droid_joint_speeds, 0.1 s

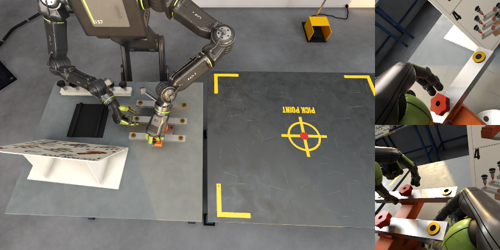R joints 23 20 -57 105 10 -38 91, 431 107 81, 2 84 -54, 100 -3 -1, 14, tips 15 26 124, 15 64 125, 6 45 62, -10 43 56, -22 42 51. L joints 74 56 -92 104 55 -45 36, 515 211 103, 1 0 -100, -91 42 0, 49, tips 15 -15 124, 24 -78 125, 7 -78 125, -10 -40 65, -22 -39 59. Torso joints 413. Base. Camera 897 385 965, -45 -4 -89, -5 100 -3

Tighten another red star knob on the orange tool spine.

[0.00, 0.00, 0.00, 0.00, 0.00, 0.00, 0.00, 1.00, 0.000, 0.000, 0.000, 0.000, 0.000, 0.000, 0.000, 0.000, 0.000, 0.000, 0.000, 0.000, 0.000, 0.000, 0.000, -0.32, -0.39, 0.34, 0.24, -1.05, -1.51, 2.21, 0.59, 0.000, 0.019, 0.000, 0.010, 0.020, 0.000, 0.000, 0.010, 0.000, 0.000, 0.000, 0.000, 0.000, 0.000, 0.000, -0.001, 0.000, 0.000, 0.00]
